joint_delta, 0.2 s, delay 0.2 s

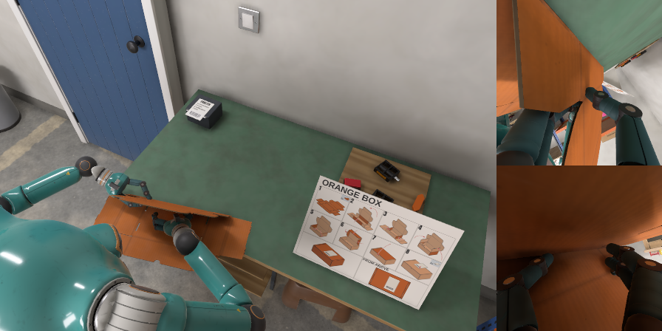R joints 35 43 -56 116 -158 34 124, 415 5 25, 48 69 -53, -74 65 17, 79, tips 0 -48 145, 12 48 146, -12 48 147. L joints 23 42 -21 102 -82 60 -16, 411 101 54, 9 -88 -46, 81 -21 56, 0, tips 0 16 143, 12 -1 144, -12 2 142. Torso joints 466. Base. Camera -62 -530 1161, 56 27 -79, 44 -90 1

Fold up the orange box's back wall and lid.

R502500498496504498500501t500499500i500500500m500500500 L447508497574450443563500t500478490i500513494m500515491 B500500500
